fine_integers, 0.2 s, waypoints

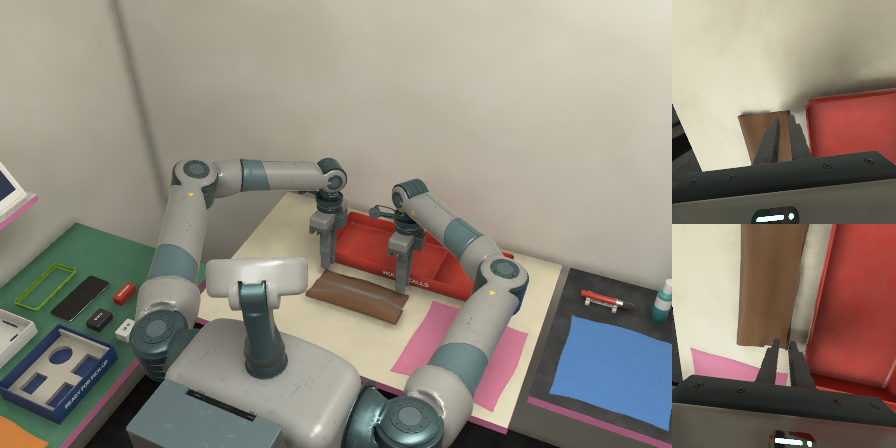R 665 1 45, -15 0 -99, 99 -1 -15, 18. L 665 214 43, -15 0 -99, 99 0 -15, 17. Base. Camera -528 -451 1329, 67 36 -65, 44 -90 -4
66515,111,4457,-21488,-21377,1685,1780,66520,21377,4330,-21424,-21371,1641,1651,0,0,0

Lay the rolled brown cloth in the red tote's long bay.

62205,115,5704,-22040,-21937,403,3980,62243,21481,5561,-22006,-21953,484,3951,9,11,-1
